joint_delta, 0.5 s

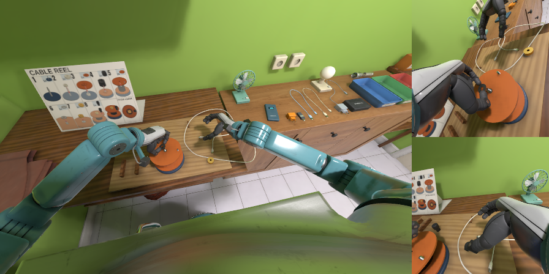R joints 23 42 -45 120 15 -45 95, 465 -88 956, 19 74 -65, 97 -25 0, 76, tips 15 1 124, 24 92 125, 6 92 125. L joints 34 35 -46 122 34 -75 21, 422 100 943, 2 -1 -100, -79 61 -2, 10, tips 18 -29 107, 18 -63 108, 6 -45 65. Torso joints 370. Base. Camera 118 -14 1414, 55 -11 -83, -20 -98 0

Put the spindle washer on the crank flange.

Rt500500500i500500500m500500500 L495497495498500505497490t500497498i501504498m500500500
